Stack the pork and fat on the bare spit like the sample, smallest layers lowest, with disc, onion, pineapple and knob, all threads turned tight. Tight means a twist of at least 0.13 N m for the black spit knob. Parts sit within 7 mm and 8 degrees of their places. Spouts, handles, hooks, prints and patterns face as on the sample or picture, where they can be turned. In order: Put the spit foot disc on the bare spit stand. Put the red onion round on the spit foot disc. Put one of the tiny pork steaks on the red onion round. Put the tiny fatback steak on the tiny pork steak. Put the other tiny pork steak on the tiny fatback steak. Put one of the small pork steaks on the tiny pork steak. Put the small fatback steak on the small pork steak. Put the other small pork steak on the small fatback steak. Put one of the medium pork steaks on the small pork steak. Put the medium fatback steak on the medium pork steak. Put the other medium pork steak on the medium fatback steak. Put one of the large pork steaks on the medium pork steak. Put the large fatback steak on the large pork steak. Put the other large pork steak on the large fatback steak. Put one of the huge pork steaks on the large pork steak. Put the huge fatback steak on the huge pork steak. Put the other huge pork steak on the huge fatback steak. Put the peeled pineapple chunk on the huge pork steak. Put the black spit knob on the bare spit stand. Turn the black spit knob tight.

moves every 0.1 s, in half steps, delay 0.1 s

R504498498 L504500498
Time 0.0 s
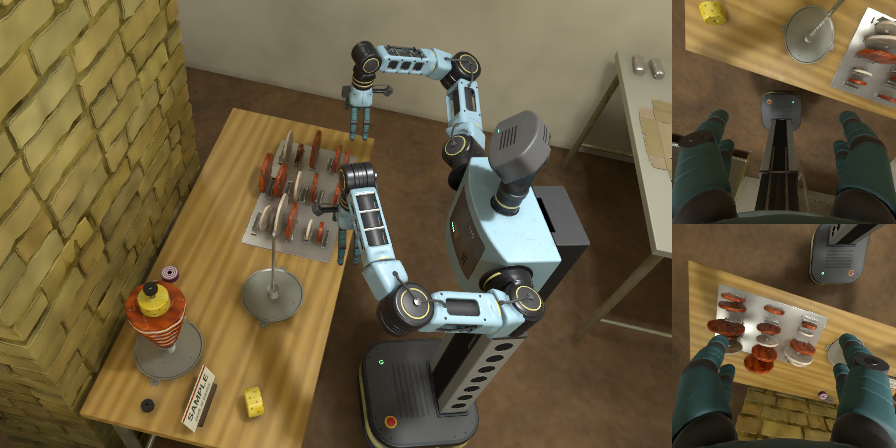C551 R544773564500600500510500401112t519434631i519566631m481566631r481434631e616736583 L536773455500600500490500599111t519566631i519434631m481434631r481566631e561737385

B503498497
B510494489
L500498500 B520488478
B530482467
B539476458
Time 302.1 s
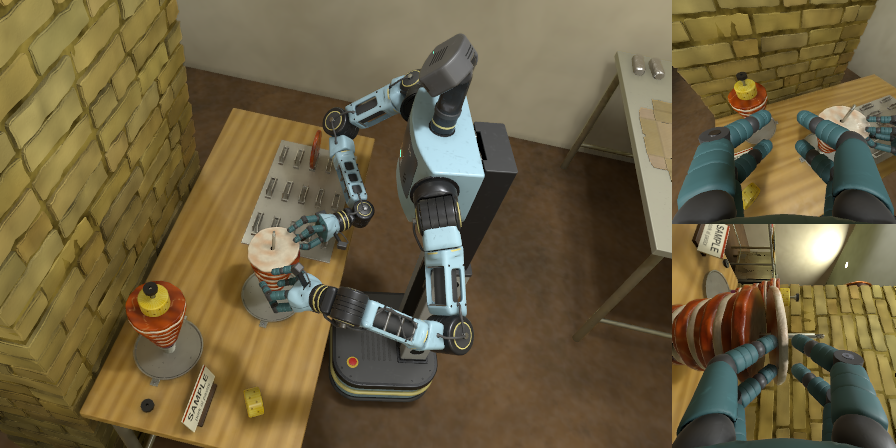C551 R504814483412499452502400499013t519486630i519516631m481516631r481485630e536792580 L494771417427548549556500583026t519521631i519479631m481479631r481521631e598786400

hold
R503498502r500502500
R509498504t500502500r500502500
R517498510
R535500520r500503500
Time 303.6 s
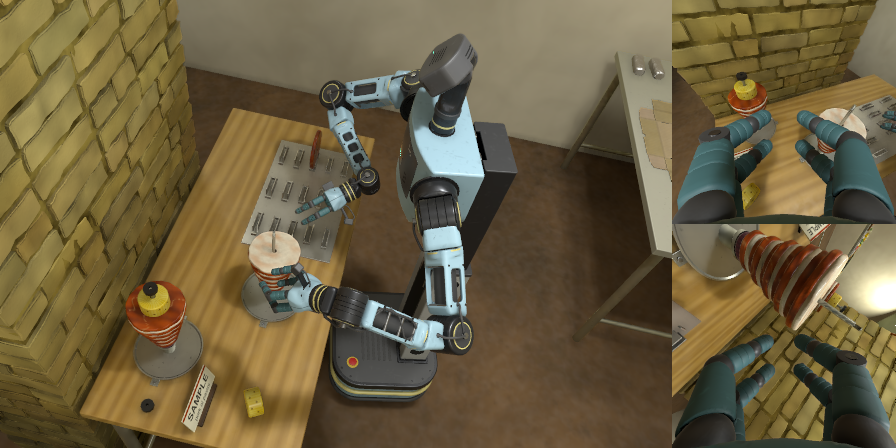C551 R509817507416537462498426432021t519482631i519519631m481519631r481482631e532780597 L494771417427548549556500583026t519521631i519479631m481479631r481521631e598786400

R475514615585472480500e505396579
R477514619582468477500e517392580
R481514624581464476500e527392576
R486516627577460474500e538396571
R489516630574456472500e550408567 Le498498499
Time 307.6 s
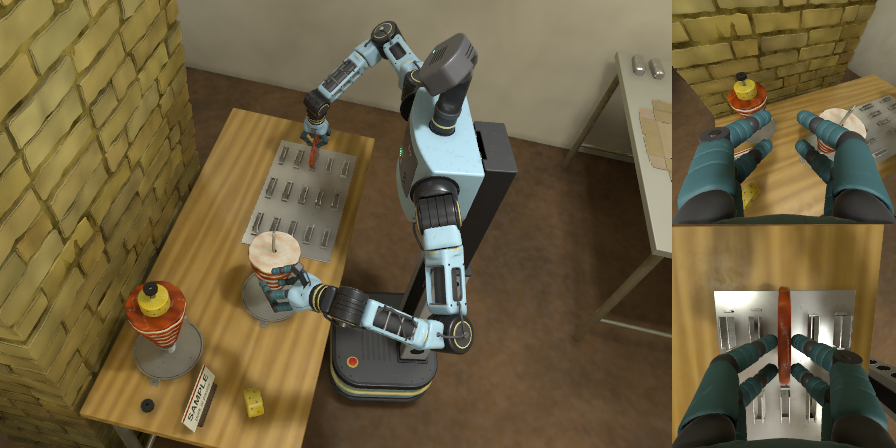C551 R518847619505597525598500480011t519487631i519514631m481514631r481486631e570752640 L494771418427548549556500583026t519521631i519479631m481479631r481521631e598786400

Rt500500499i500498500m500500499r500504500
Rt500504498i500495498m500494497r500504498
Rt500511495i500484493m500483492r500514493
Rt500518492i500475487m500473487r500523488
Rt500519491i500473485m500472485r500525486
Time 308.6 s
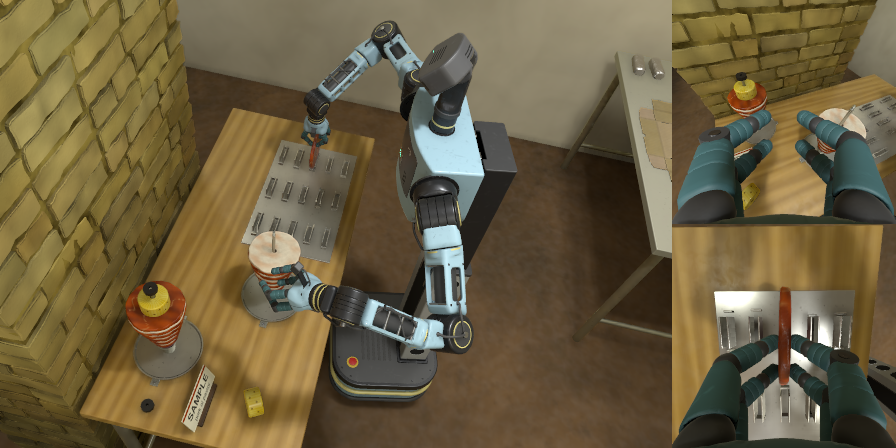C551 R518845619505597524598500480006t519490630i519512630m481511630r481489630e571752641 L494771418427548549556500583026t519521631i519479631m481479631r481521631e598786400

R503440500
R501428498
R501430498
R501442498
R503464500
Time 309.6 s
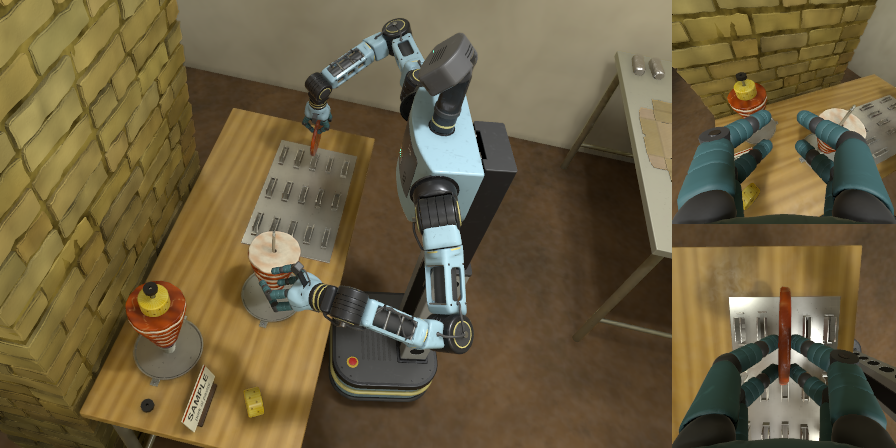C551 R518830619505597524598500480006t519490630i519512630m481511630r481489630e578750642 L494771418427548549556500583026t519521631i519479631m481479631r481521631e598786400

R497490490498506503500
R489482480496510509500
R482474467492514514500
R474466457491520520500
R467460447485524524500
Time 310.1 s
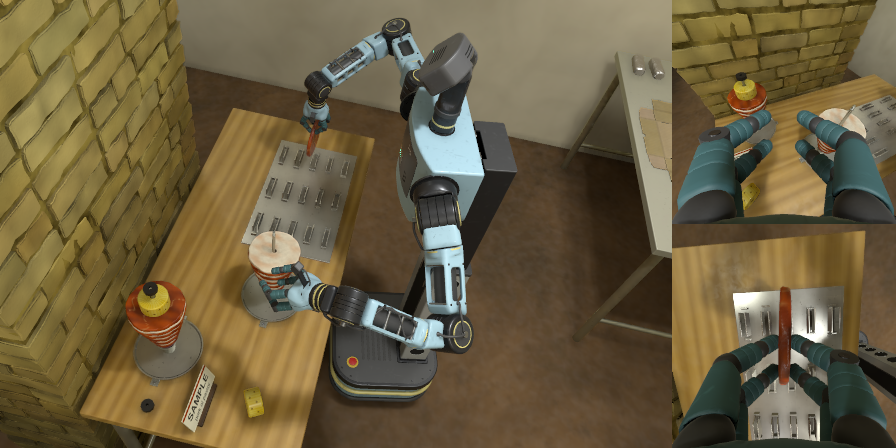C551 R516828615501598521596505474006t519490630i519512630m481511630r481489630e577750642 L494771418427548549556500583026t519521631i519479631m481479631r481521631e598786400

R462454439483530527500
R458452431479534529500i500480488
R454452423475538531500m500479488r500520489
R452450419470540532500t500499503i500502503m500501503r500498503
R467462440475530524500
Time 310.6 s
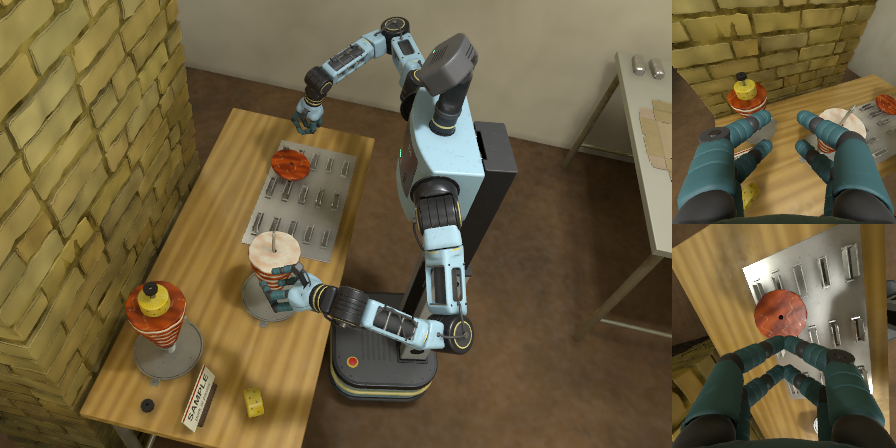C551 R506818601483598509585519450000t519495628i519506628m481505628r481494628e575749642 L494771418427548549556500583026t519521631i519479631m481479631r481521631e598786400

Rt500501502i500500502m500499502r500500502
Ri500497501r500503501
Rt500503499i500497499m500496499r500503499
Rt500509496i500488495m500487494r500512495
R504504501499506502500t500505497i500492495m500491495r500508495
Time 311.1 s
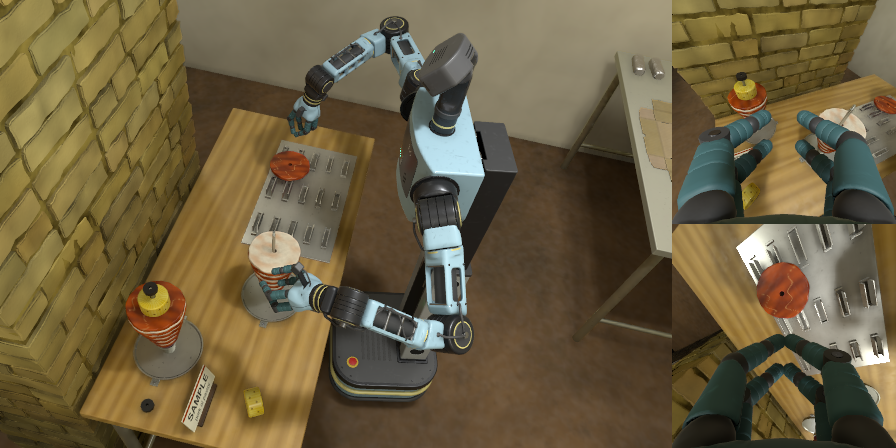C551 R503814595476597503577521440000t519495631i519508631m481506632r481493631e574748641 L494771418427548549556500583026t519521631i519479631m481479631r481521631e598786400

R506510502498516506500t500494499i500503498m500504498r500497498
R509518501496528509500t500485500i500512500m500515500r500487500
R512526504494538513500t500484501i500515501m500516501r500485501
R517532504491546516500i500512501m500513501
R518540506486554520500t500495500
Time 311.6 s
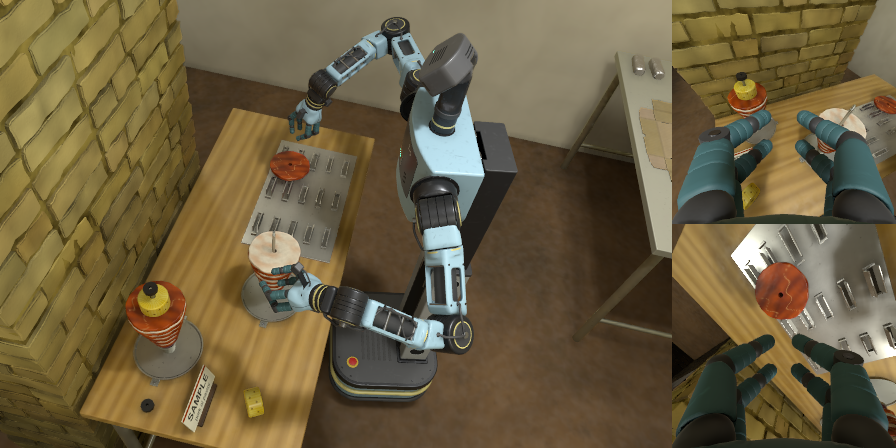C551 R504818595470595505561523425024t519480631i519520631m481519631r481480631e576749642 L494771418427548549556500583026t519521631i519479631m481479631r481521631e598786400

R519546504484560523500
R521550505480564525500
R523554506478568528500
R524558507474570530500
R527562507471572531500
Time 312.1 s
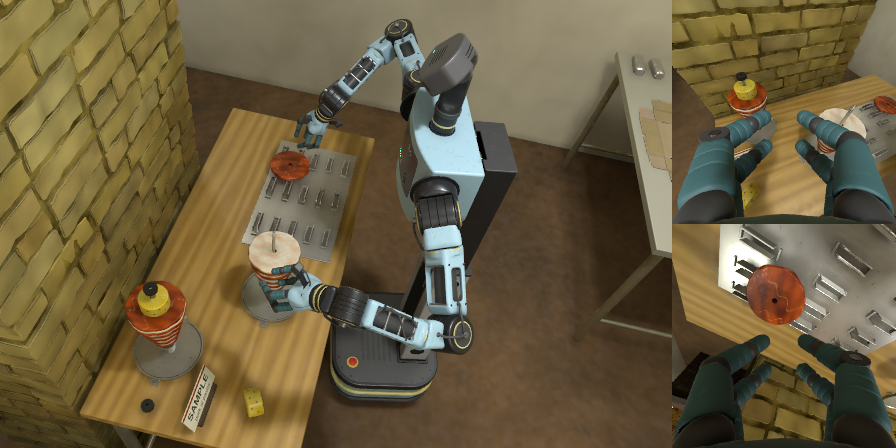C551 R507829596456589509515518403028t519478631i519522631m481522631r481478631e581751642 L494771418427548549556500583026t519521631i519479631m481479631r481521631e598786400

R527566507467574533500
R525568506463574535500
R525568506460572535500
R527568507458570539500
R527568507455568539500
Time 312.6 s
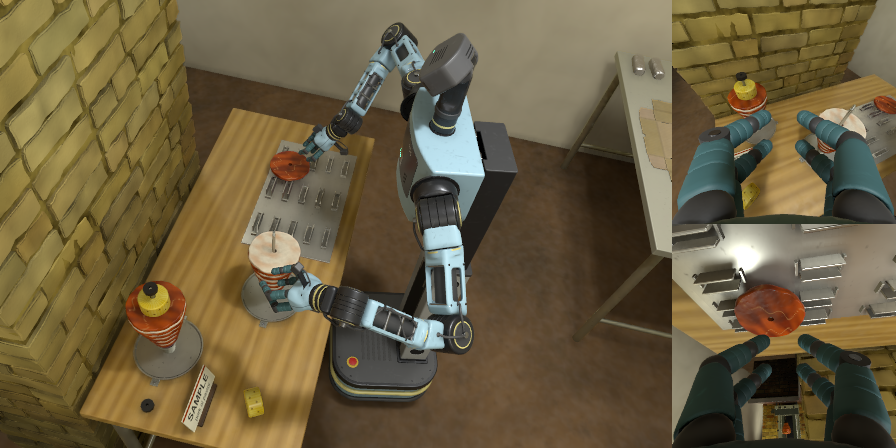C551 R512844598441579515461488409028t519478631i519522631m481522631r481478631e578755642 L494771418427548549556500583026t519521631i519479631m481479631r481521631e598786400

R527568507452566540500
R525568506449564540500
R525566506447562541500
R524562505446560542500
R522558503443556543500
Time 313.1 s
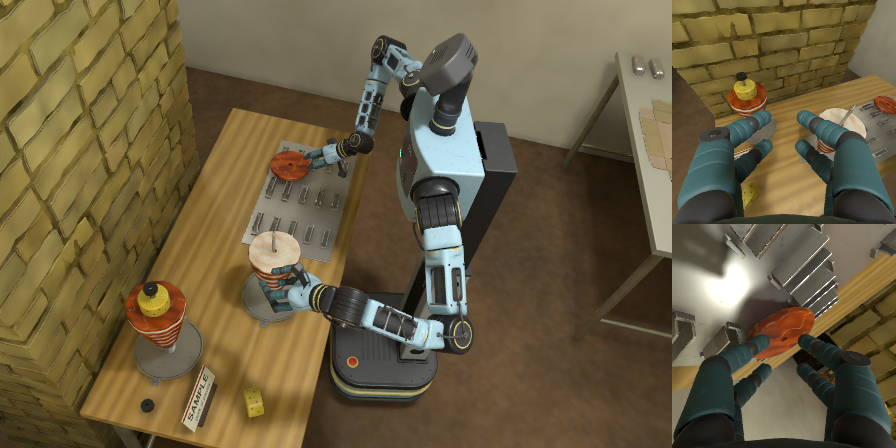C551 R517859600427566520436444447028t519478631i519522631m481522631r481478631e571766638 L494771418427548549556500583026t519521631i519479631m481479631r481521631e598786400

R521554505442554544500
R519550504441550542500
R519544504442544540500e488558469
R515536503449538535500
R512528504458530529500
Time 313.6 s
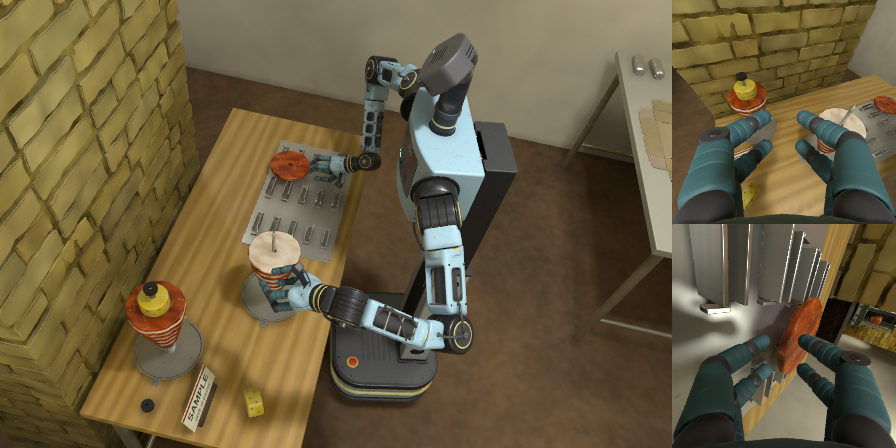C551 R520868600417552523446416495028t519478631i519522631m481522631r481478631e568777633 L494771418427548549556500583026t519521631i519479631m481479631r481521631e598786400

R509518501471520521500
hold
hold
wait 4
R500500500
hold
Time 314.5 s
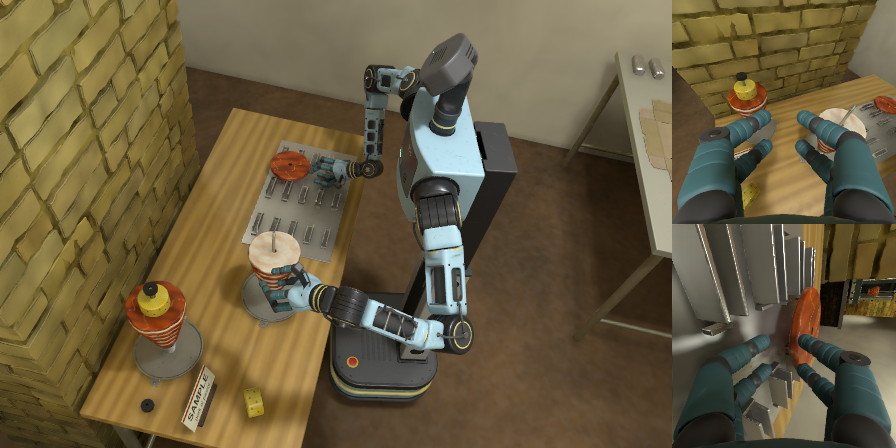C551 R521871601414546524457411515028t519478631i519522631m481522631r481478631e568783630 L494771418427548549556500583026t519521631i519479631m481479631r481521631e598786400

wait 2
R496500502
R490500503
R477498508
R467498511503500500500
R460498516
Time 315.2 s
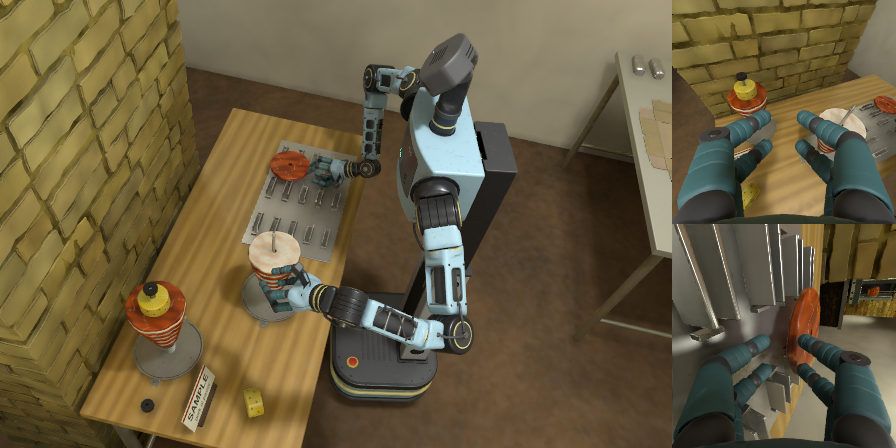C551 R518871601414546524457411515028t519478631i519522631m481522631r481478631e567782630 L494771418427548549556500583026t519521631i519479631m481479631r481521631e598786400

R458500514
R465500512
R477498508
R489498505
hold
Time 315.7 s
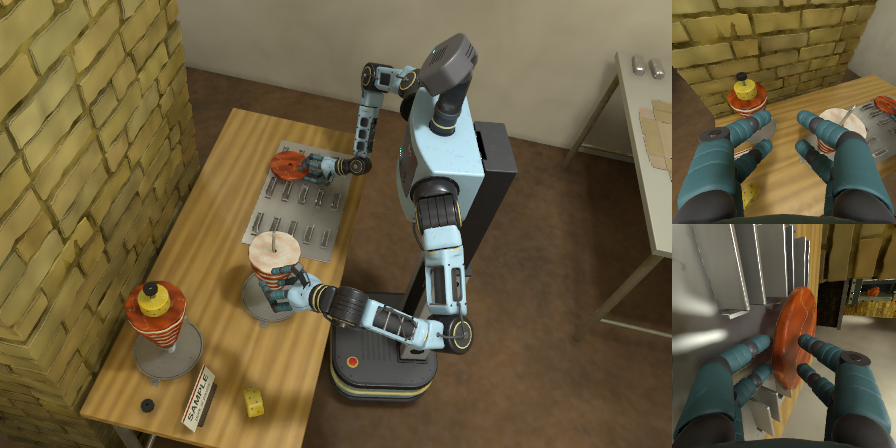C551 R511871604415546525457411514028t519478631i519522631m481522631r481478631e566781630 L494771418427548549556500583026t519521631i519479631m481479631r481521631e598786400

hold
Rt500505500i500495500m500494500r500505500
hold
Rt500505500i500495500m500494500r500505500
Rt500505500i500495500m500494500r500505500
Rt500505500i500495500m500494500r500505500
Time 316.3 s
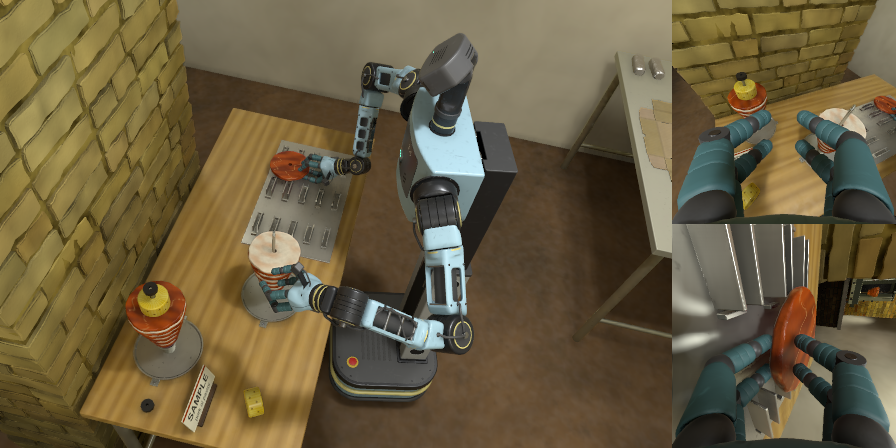C551 R510871604415546525456411514019t519483631i519518631m481517631r481482631e566781630 L494771418427548549556500583026t519521631i519479631m481479631r481521631e598786400

Rt500503500i500495500m500499500r500505500
Rt500499500i500495500r500501500
Rt500506498i500493497m500490496r500508497
Rt500515493i500481490m500477489r500520490
Rt500523489i500470482m500467481r500531482
Rt500523488i500469481m500467480r500533480
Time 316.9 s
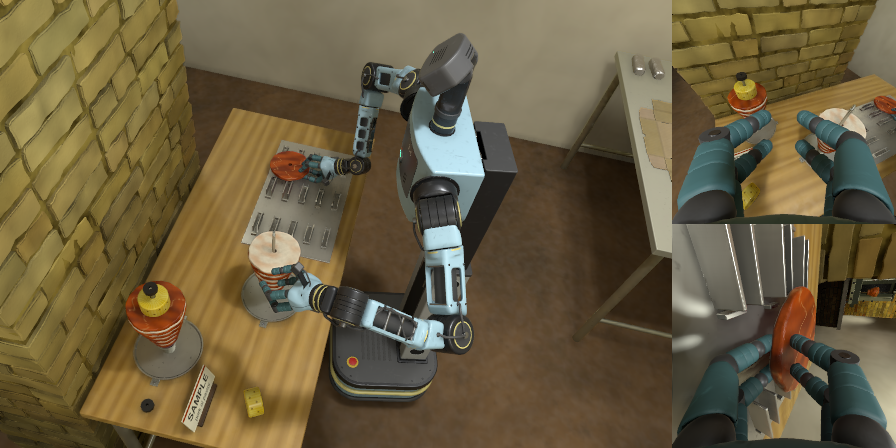C551 R510871604415546525457411514010t519486631i519513631m481513631r481486631e566781630 L494771418427548549556500583026t519521631i519479631m481479631r481521631e598786400

Ri500471482
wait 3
R502498501
R502494501499500502500
R502490501500502507500
R503486500502502514500
